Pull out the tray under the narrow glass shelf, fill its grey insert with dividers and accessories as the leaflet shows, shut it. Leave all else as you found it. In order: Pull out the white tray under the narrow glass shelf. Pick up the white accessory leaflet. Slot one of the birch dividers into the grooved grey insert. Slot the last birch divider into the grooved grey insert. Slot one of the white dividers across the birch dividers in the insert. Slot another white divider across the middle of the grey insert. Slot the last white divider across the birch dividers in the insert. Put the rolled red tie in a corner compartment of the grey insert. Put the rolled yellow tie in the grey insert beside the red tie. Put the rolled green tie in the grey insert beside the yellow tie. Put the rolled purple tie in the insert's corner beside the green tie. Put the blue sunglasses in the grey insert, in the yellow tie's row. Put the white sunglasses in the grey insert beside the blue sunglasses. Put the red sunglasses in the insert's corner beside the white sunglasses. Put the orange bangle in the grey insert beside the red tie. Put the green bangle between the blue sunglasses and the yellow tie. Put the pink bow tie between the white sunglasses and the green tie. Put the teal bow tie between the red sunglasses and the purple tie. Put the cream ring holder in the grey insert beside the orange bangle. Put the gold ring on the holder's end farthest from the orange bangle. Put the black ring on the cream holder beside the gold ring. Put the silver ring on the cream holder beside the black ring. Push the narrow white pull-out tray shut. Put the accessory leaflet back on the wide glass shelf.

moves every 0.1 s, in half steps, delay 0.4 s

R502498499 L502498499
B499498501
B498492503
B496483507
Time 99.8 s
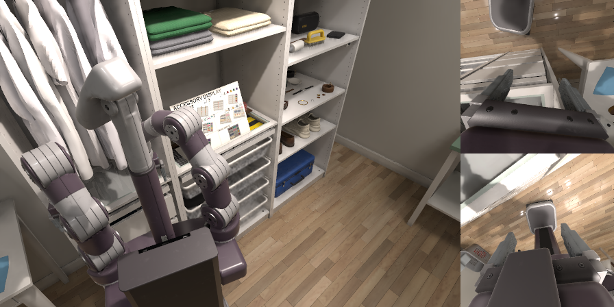C539 R415693447499600500593500537094e466602413 L355703404500600501407501463094e393599370

B493474511
B491466514
B490459516
B488452519
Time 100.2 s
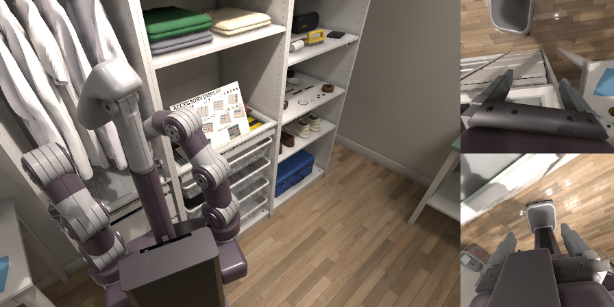C539 R416693447500600500593500538094e467602414 L356704403501600501407501462094e394599370

B486446522
B485441524
B485437526
B484434527
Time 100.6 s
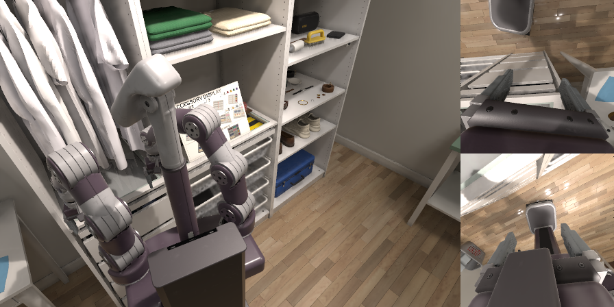C539 R429693448500600500591500542094e479602416 L371703402500600501409501458094e408599370

B483432528
B483431528
B484432528
B484432528
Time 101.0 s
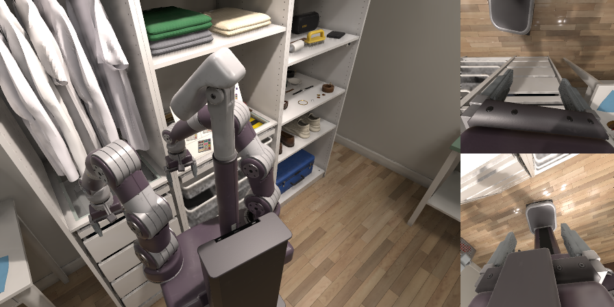C539 R450693450499600500587500548094e501602422 L395703400500600501412501452094e434599371

B484435526
B485439525
B486444523
B487449521
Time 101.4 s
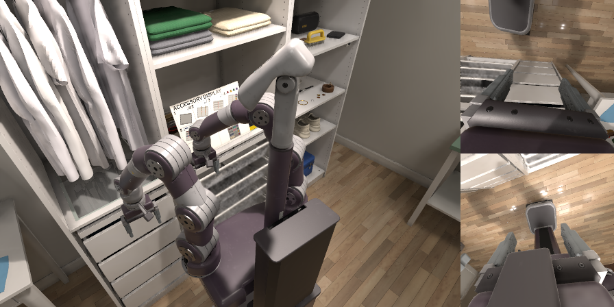C539 R475693456499600500582500557094e532602434 L426703400500600501417501444094e470599375

B488455518
B490462515
B493470512
R498500499 B495478509
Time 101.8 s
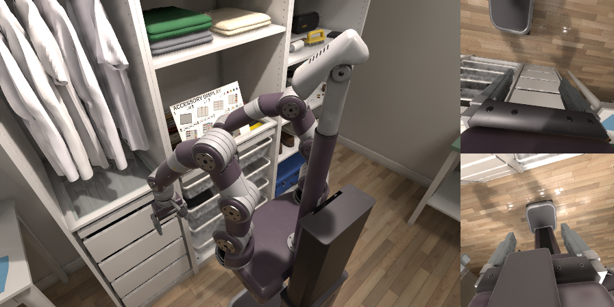C539 R493693461499600500579501562094e548602441 L447703402500600501421500438094e490599379

B496487506
hold
hold
hold
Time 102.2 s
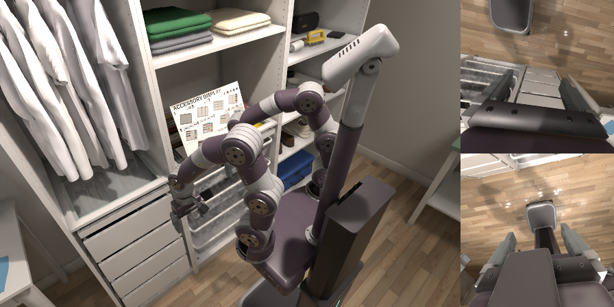C539 R505692465499600500576501565094e562602448 L461703404500600501424500435094e506599384

hold
hold
hold
hold
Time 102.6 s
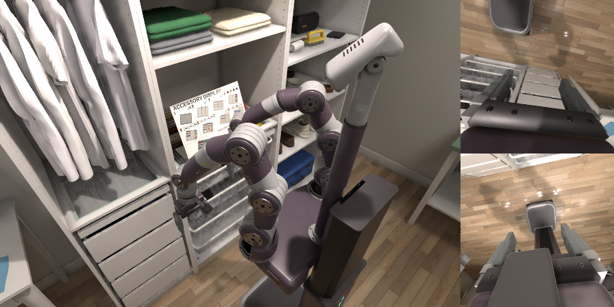C539 R505693465499600500576500565094e564602450 L462703404500600501424501435094e510599385

hold
E497499
E479496
E449489
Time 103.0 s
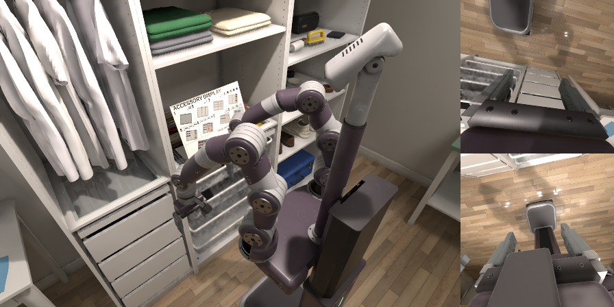C539 R506693465499600500576500565094e564602449 L462703404500600501424501435094e509599385

E418483
E402479
E408481
E434486
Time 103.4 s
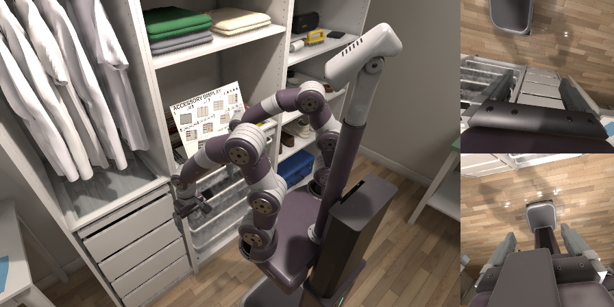C539 R505693465499600500576500565094e564602449 L462703404500600501424501435094e509599385

hold
hold
hold
hold
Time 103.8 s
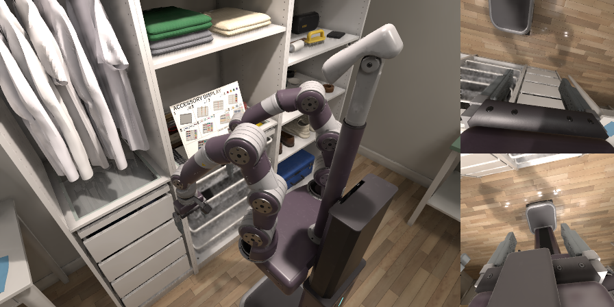C539 R505693465499600500576500565094e564602449 L462703404500600501424501435094e509599385

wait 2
R495500530501500504500 L459522514501528510460
R490502559503502509500 L418544530502558517460
R489502573504502510500 L408548534501572518467
R496502575505502509500 L414544529499576520500e428524526
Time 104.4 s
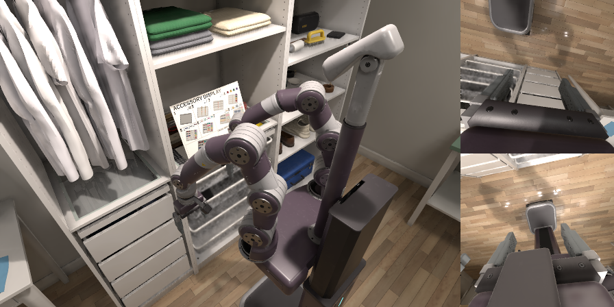C539 R505693465499600500576500565094e564602449 L462703404500600501424501435094e509599385

R506502574505502506500 L420540523498576521500e436526522
R512500571505502506500 L423538523496574525500e441528519
R515500571507502507500 L420536523497566538500e454530516
R518500571508502506500 L419534527501554551500e460528513
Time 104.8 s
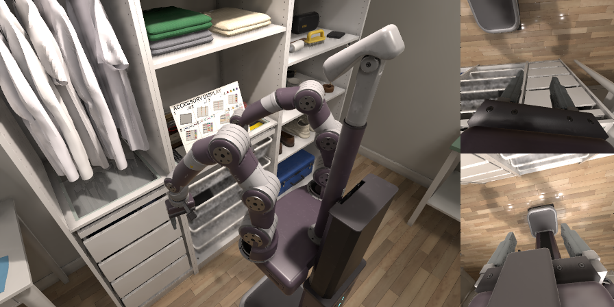C539 R504693475495600501576503565094e563603453 L449711409492600503407494464054e497603389

R521500569508502506500 L420532529509536563500e463534513
R521500566508502506500e507502510 L423526529516520567500e461548512
R524500566510502507500e508498520 L420524526521508571500
R528500567513502507500e509496519 L418522530526502574500
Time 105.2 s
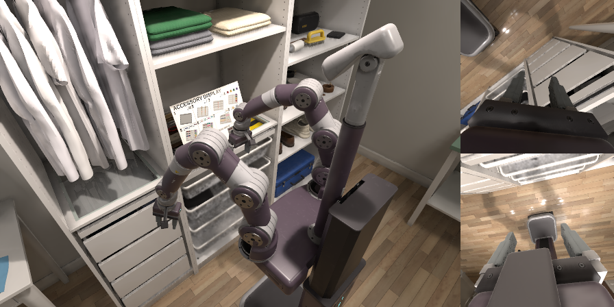C539 R505693491490599505577505564094e564604458 L431720414476597509404475516049e484609394

R529500569513504507500e512500516 L420522532529500577500
R531502567513504507500 L423522532530500576500
R531500567515502508500 L430518530530514570500
R533498567518502508500 L438518531531530565500
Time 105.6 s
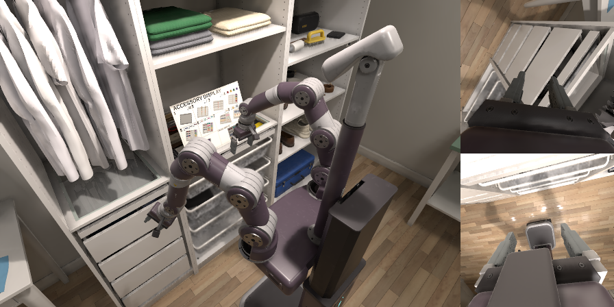C539 R509694505485598511577505563094e565604462 L413726421438575524430434527049e474620397

R531498567520502509500 L441524534527548546500
R526498569521504511500 L444532534518562527500
R504500568528502515500 L464524520508548514500
R475500567535502522500 L490510504501522504500
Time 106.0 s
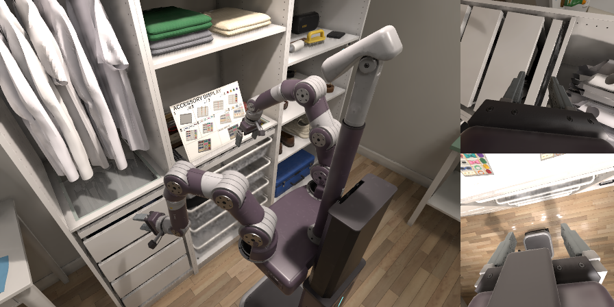C539 R515694520480596520578504562094e568604466 L396731428412528538474404511049e458648401

R460500568539500529500
R457498568540500531500
R457496565540500531500
R454496559539500529500
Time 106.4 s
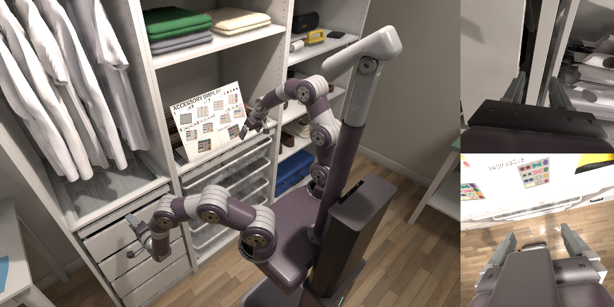C539 R518694535472590535579501561094e570605469 L384737435427500569500400500049e448672391

R468496539526500522500
L503498500
hold
hold
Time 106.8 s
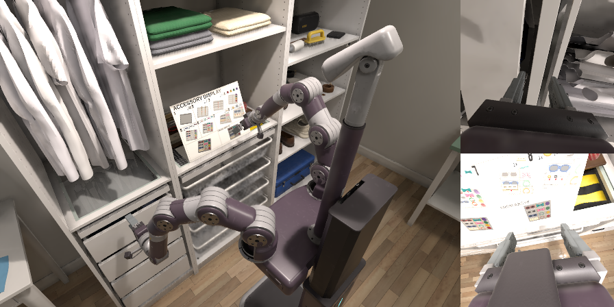C539 R509694549456569557579500561094e566610474 L384737435429500571500400500049e447672390

R503498500501500501500
hold
hold
L503496500
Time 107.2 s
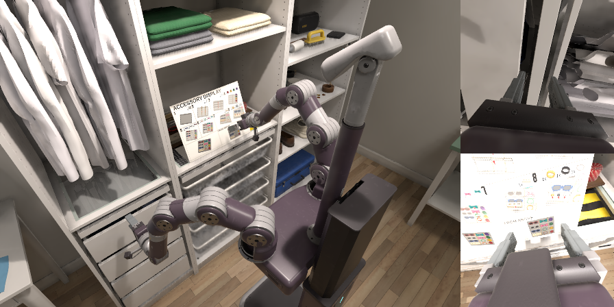C539 R505694554450558565579500561094e564613477 L384737435429501571500400500049e447672390

hold
hold
hold
hold
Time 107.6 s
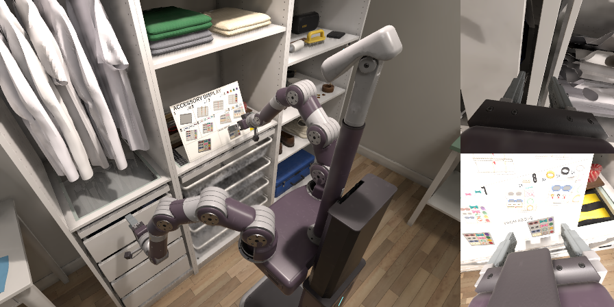C539 R504694554450557565579500561094e564613477 L384737435429501571500400500049e448672390

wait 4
R528508468474500478500 L491494514501500501500
R556518437447500459500 L478494529
R580516430436504453500 L474492533
R596514442436510453500 L475492532
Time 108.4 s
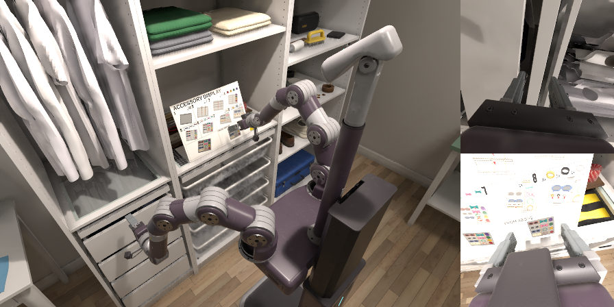C539 R505694554450557565579500561094e564613477 L384737435429501571500400500049e448672390

R618512471445518462500 L478494529
R633508498453526470500 L479496528
R640506508458532476500 L481496526
R641504507464534479500 L482496525
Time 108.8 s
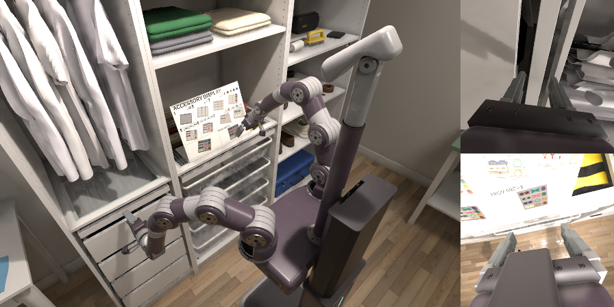C539 R517697543471587539581500559094e567608474 L379736441429500571500400499049e447674393

R641504504474536486500 L490498515
R639502501485536492500 L497496503499498501460
R636502493490536495500 L503498497500498500460
R635502486494536497500 L501494499501500501465
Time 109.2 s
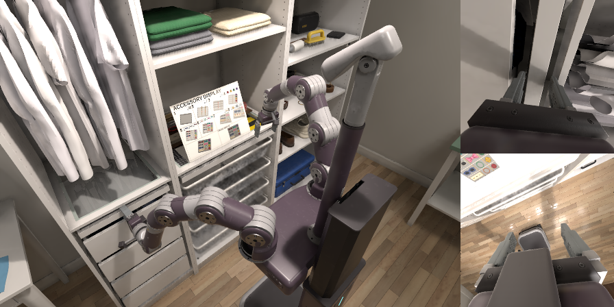C539 R544699542494599511591501542094e572609479 L374736447430500571500400500049e447676397

R636502479499538499500 L501492499
R632502471500538497500
R628502461500538497500
R627502451500540497500
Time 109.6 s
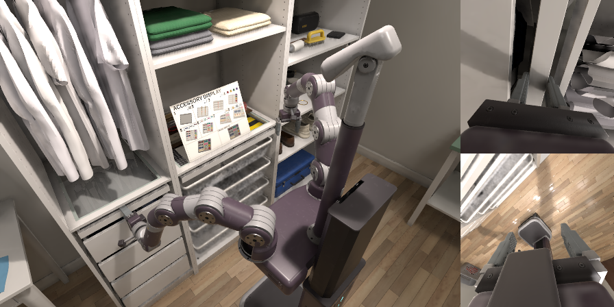C539 R572700541499600500598501517094e582609482 L373737448429500571500400500034e447677398

R622502443500540497500
R617502431499542499500
R610502421499542499500
R604502413497542497500e528484463
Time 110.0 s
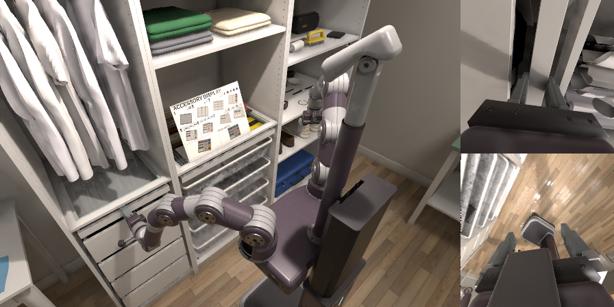C539 R603701533499600501599501485094e596605476 L373737448429500571500400500034e447677398

R592504402497544497500
R581504393500544497500
R564506382499544499500
R546504383497540497500
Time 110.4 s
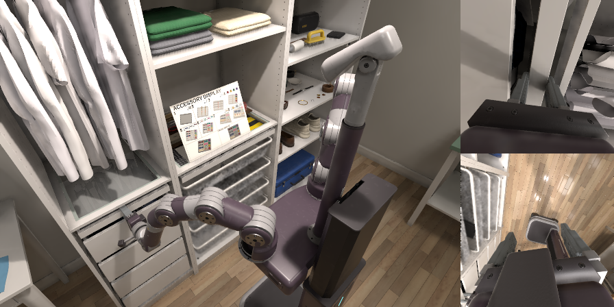C539 R624701520499600501592501460094e601604469 L373737448429500571500400499034e447677398

R525502424497526497500
hold
hold
R504502499
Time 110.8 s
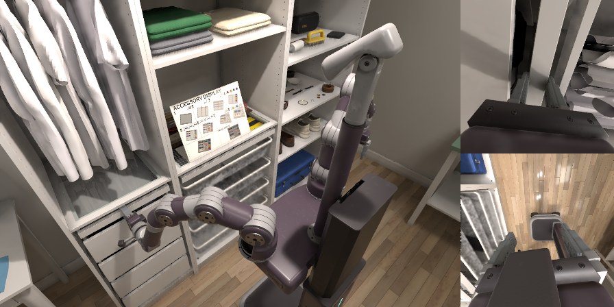C539 R639702497499600501574501433094e604600459 L373737448429500571500400499034e447677398

L504492496
L516492482
L531494466
L547494448
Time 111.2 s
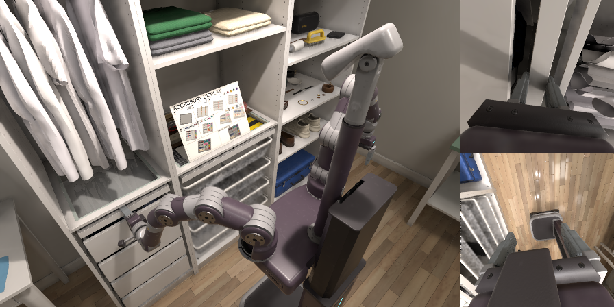C539 R640703490500600500569500427094e603600455 L373737448429500571500400499034e447677398

L557494435
L563494427
L566496424
L569496421
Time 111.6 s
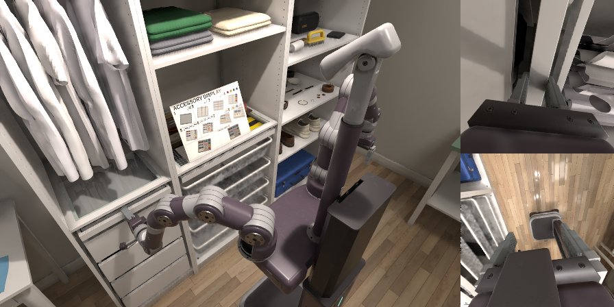C539 R640703490501600500569499427094e603600455 L377737444429500570500400500034e447675396

L572496421
L572496421
L572498421
L572498421
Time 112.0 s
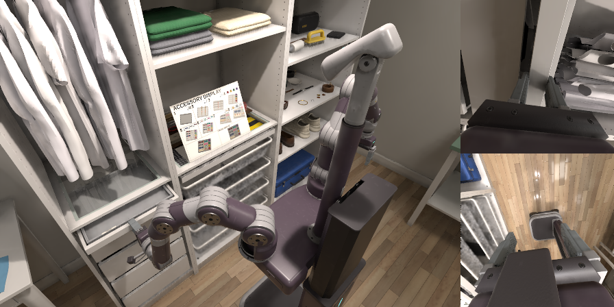C539 R640703490501600500569500427094e603600455 L390736427429500570500400500034e448671386

L573498420
L574500422499500501500
L574500422
L574500422
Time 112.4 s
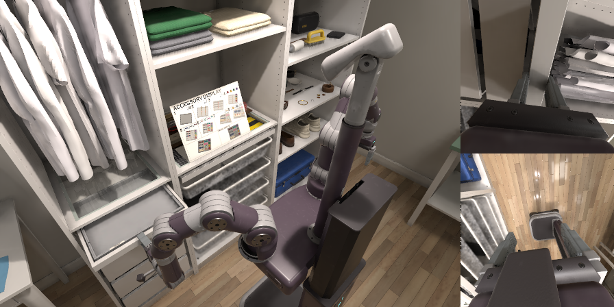C539 R640703490501600500569500427094e603600455 L404736410429499571500400499034e451669371

L573502426
L566502435
L557502447
L545502460
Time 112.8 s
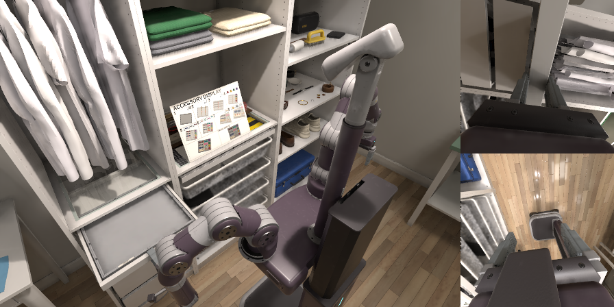C539 R640703490501600500569500427094e603600455 L421736390430499571500400499034e462669347

L536502471
L532502475497498500500
L532504478
L523504487
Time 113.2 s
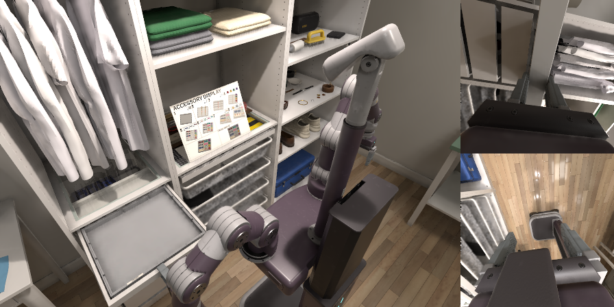C539 R640703490500600500569500427094e603600455 L431736377430499571501400499034e471669336

L514504498497498500515
hold
hold
hold
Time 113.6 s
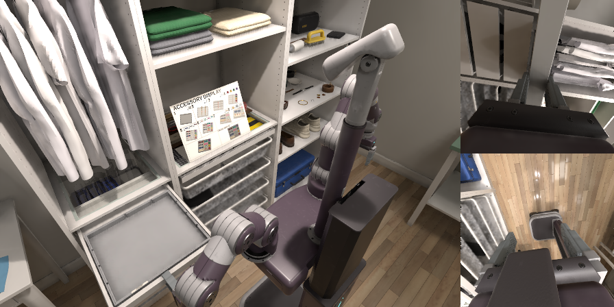C539 R640703490500600500569500427094e603600455 L436736372430499571501400499034e477669329

L498500504
hold
hold
hold
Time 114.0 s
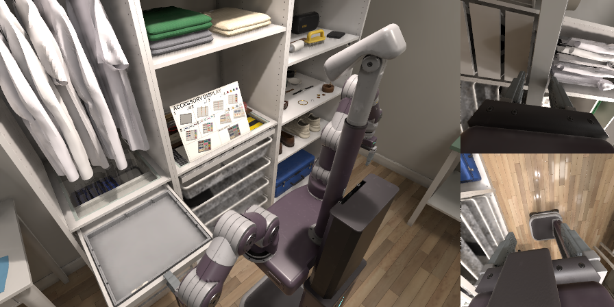C539 R641703490500600500569500427094e603600455 L438736371429499570501400500049e479669328

hold
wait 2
L497500503
hold
hold
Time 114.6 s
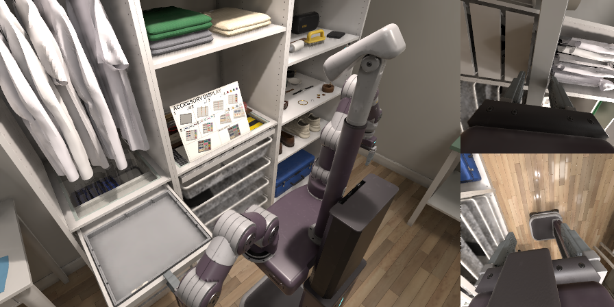C539 R641703490500600500569500427094e603600455 L438736371429499570501400500049e479669328

hold
L525496474
L545484452499504501500
L542446474494522514500
L528408515488544528500
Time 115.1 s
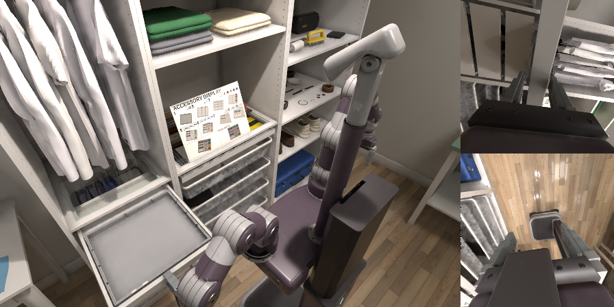C539 R641703490500600500569500427094e603600455 L437737371429499571501400500049e478669329

L521390546486556535500
L521388566486558535500
L526392580488556536500
L529398589489552535500
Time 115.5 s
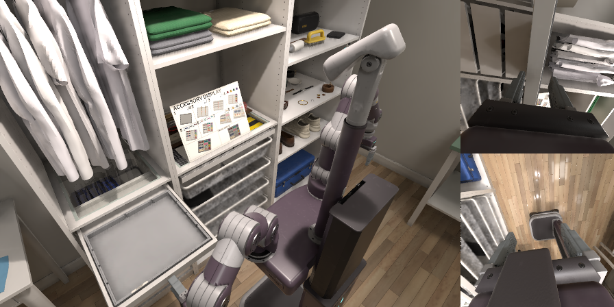C539 R641703490500600500569500427094e603600455 L444731365434498575505400502049e485665324

Re500502500 L533406596489550532500e478412581
L537412600491548531500
L537420603492546529500
L538426604492542527500
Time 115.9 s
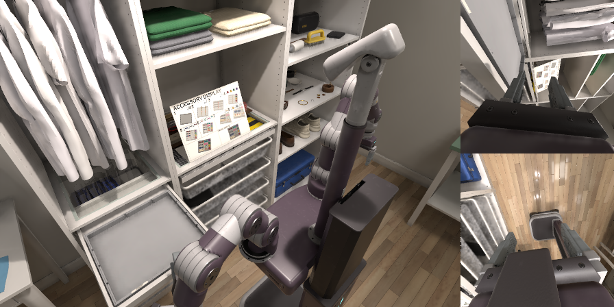C539 R641703490500600500569500427094e603600455 L449709378469495595532405505049e479646335

L542430606492540527500
L545434609492540527500
L546440610492538524500
L546442607492536524500
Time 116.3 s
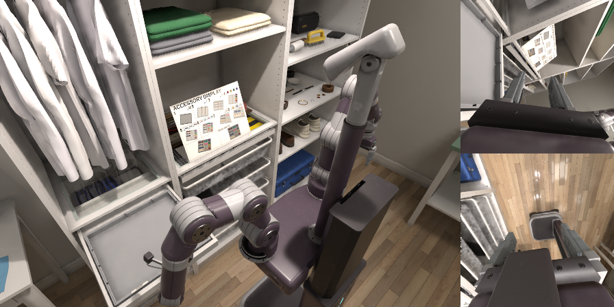C539 R641703490500600500569500427094e603600455 L456690399503500600553415498049e477627354

L549446608492534524500
L552448608494534522500
L552450608494532522500
Re500502500 L555452608494532522500e536472541
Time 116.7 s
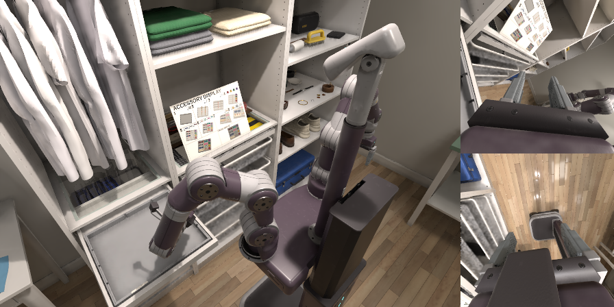C539 R641703490500600500569500427094e603600455 L467675426534512593567427485049e488612378

L558456608495530521500
L559458606494530520500
L561460605494528520500
L563462605495528521500
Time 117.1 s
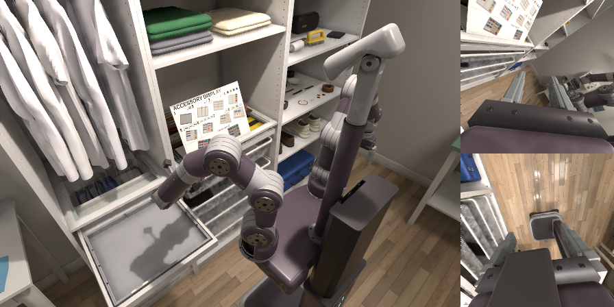C539 R641703490500600500569500427094e603600455 L477666446551523583573437473049e496607386

L566464605497528520500
L568466604495528518500
L572468603495526518500
L576470601495526518500
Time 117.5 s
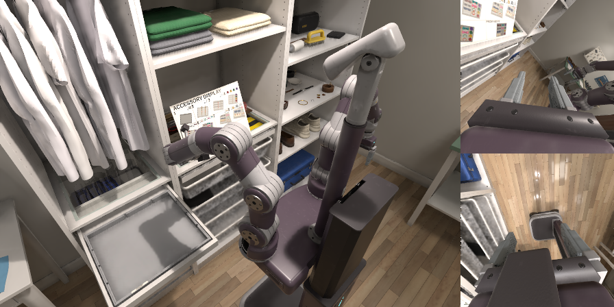C539 R641703490500600500569500427094e603600454 L490658468564537567574446459049e500603394

L578472600495526518500
L578474597495526518500
L576474593495524515500
L574476587497524514500
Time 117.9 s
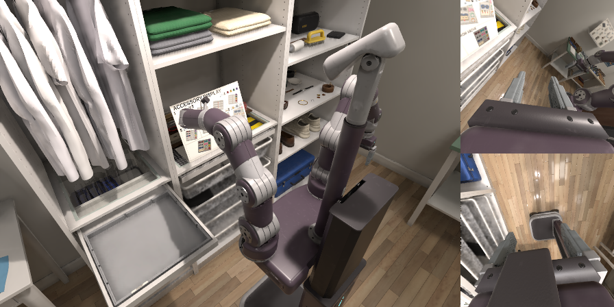C539 R641703490500600500569500427094e603600454 L507651493571551548570455444049e501606411

L551486557498516510500
L523496522
hold
hold
